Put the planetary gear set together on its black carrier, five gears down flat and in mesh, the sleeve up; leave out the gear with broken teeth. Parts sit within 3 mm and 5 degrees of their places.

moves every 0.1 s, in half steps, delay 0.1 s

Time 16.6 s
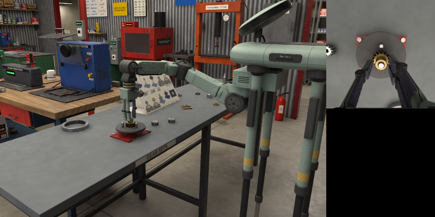C518 R457614578500600500440500420042e525566636

R543474548
R558490567500498500500
R567500576
R569504578500498498500
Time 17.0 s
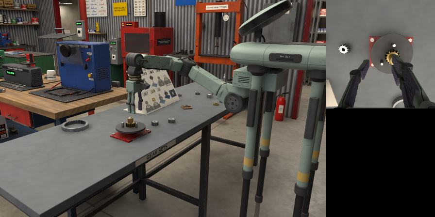C518 R467607589499600500441499419054e537563648

R571506580
R569514576
R562524570500498498500
R547544555
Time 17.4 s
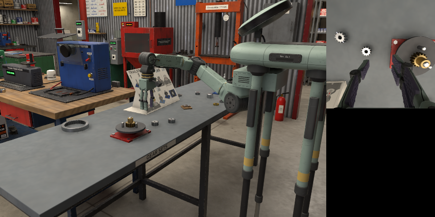C518 R481609605499600500441499419054e553566662

R530564536
R517566519e519524519
R506550508
R502526502
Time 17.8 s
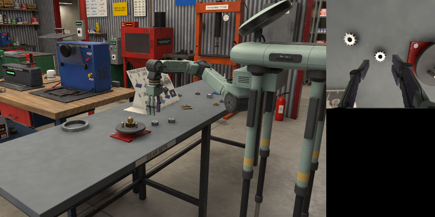C518 R487620612500600500442500419054e558570667

R500510500
hold
hold
R498514500
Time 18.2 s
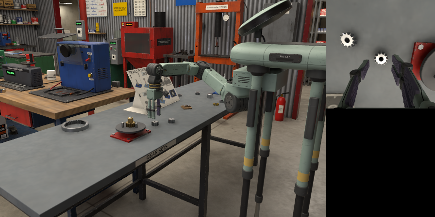C518 R487624612500600500442500419054e559572667

R498528498
R498540498500502500500
R498542500500502500475
R500538500
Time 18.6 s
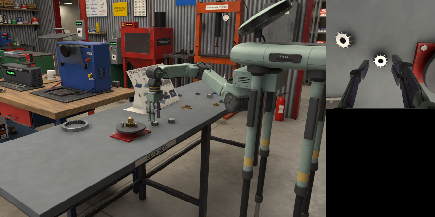C518 R487630612500600500441500419054e558575668

R500532500
R500516500
hold
hold
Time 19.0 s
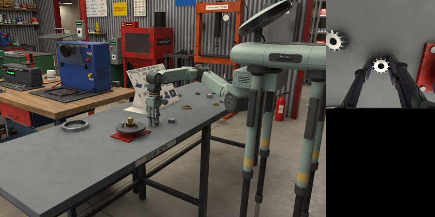C518 R487635612500600500441500419038e557577668

R500502500
hold
hold
R500486500
R500468500
